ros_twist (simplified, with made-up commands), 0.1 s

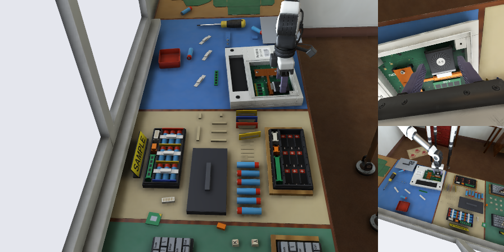R 641 116 809, 1 0 -100, -7 100 0, 66. Base. Camera 813 1228 1679, 11 -71 -69, -99 -7 -8

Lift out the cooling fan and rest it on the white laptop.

twist: {linear: {x: -0.001, y: -0.001, z: -0.036}, angular: {x: 0.00, y: 0.00, z: 0.00}}
gripper: {position: 0.066}
cmd_vel: {linear: {x: 0.000, y: 0.000}, angular: {z: 0.00}}
